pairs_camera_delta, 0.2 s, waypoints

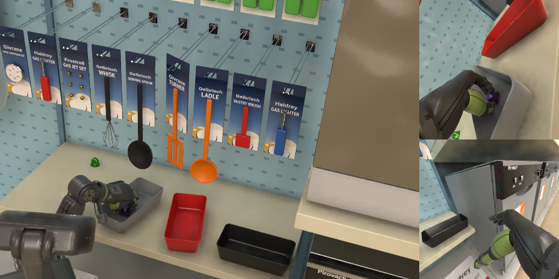R 88 401 1298, 4 14 99, 98 -21 -1, 96, tips 15 -12 123, 21 106 124, 4 106 125, -13 107 122, -28 104 102. L -272 224 1744, -3 56 83, -89 37 -28, 21, tips 15 -28 125, 24 -64 126, 6 -65 125, -10 -43 56, -22 -42 51. Camera 1802, 6 -84 -54

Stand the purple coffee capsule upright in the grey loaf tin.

R: position x=+0 y=+0 z=+0 | L: position x=+0 y=-4 z=-1 rotation rx=+0.3 ry=+0.2 rz=-0.1 grip=-14 thumb thumb_x=+0 thumb_y=-1 thumb_z=+0 index index_x=+0 index_y=+0 index_z=+0 middle middle_x=+0 middle_y=+0 middle_z=+0 ring ring_x=+0 ring_y=+0 ring_z=+0 little little_x=+1 little_y=+1 little_z=+1
